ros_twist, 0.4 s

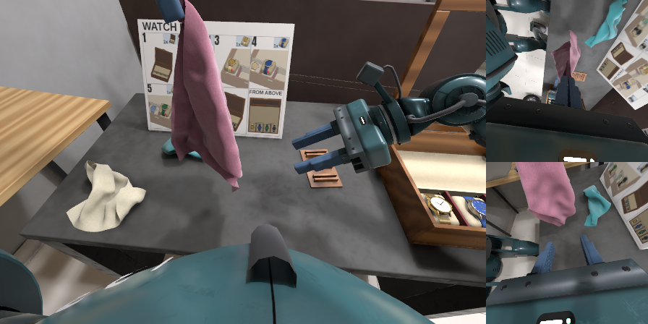R 371 -71 158, 0 82 -58, 100 0 0, 50. L 356 105 376, -1 -25 -97, 100 5 -2, 2. Base. Head 6 49. Camera 107 8 428, 66 7 -75, 10 -100 0

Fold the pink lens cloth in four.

right_twist: {linear: {x: -0.001, y: 0.012, z: 0.001}, angular: {x: 0.07, y: -0.01, z: 0.04}}
right_gripper: {position: 0.050}
left_twist: {linear: {x: 0.009, y: 0.004, z: -0.003}, angular: {x: 0.02, y: 0.09, z: 0.42}}
left_gripper: {position: 0.000}
cmd_vel: {linear: {x: 0.000, y: 0.000}, angular: {z: 0.000}}
head: {pan: 0.00, tilt: 0.00}
